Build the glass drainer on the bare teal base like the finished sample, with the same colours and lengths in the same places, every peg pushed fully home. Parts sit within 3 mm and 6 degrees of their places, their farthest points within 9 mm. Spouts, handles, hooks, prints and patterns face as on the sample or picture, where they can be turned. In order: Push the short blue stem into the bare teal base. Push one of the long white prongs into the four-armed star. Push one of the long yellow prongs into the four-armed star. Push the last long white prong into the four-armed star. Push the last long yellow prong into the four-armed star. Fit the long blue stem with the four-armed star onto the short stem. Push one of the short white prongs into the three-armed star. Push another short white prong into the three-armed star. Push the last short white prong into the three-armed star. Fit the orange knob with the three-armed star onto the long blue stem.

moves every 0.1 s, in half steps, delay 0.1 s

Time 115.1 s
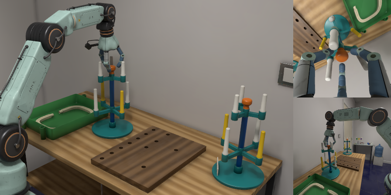C523 R462627646509598515520483597050t500467646i528517646m472516647e412576562

R497428460516500488500
R494432433520500484500
R491448413523500483500
R490470406522500485500
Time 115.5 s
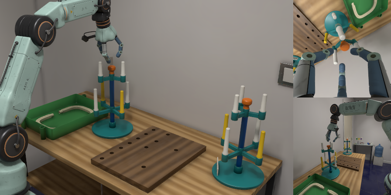C523 R461613636518594528517469594050t500467646i528517646m471516647e401563542

R493490414519500486500
R495508438515500490500
R496516461508500493500
R498512483504500497500
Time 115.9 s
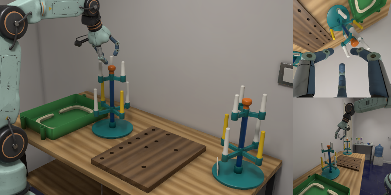C523 R460611620526587541514455588050t500467646i528517646m471516647e390557525

hold
hold
hold
hold
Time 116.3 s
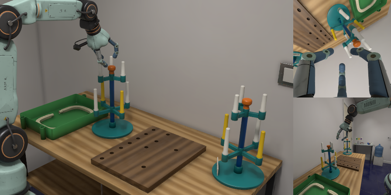C523 R460612619527587541513454588050t500467646i528517646m471516647e389556524

hold
hold
hold
hold
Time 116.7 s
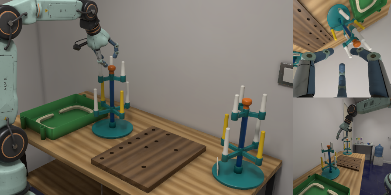C523 R460612619527587541513454588050t500467646i528517646m471516647e389556525

hold
hold
hold
hold
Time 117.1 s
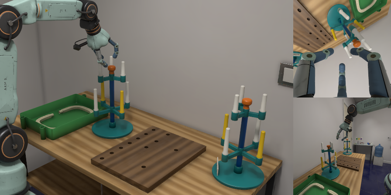C523 R460612619527587541513454588050t500467646i528517646m471516647e389556525

done
